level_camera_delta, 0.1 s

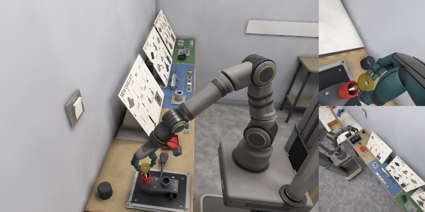R -45 666 514, 1 100 4, -97 2 -25, 31, tips 13 16 104, 20 61 105, 5 60 105. Base. Camera 807, 1 61 80, 100 -1 0

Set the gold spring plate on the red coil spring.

R500510499500500500485t500504500i500498499m500497499 B500500500
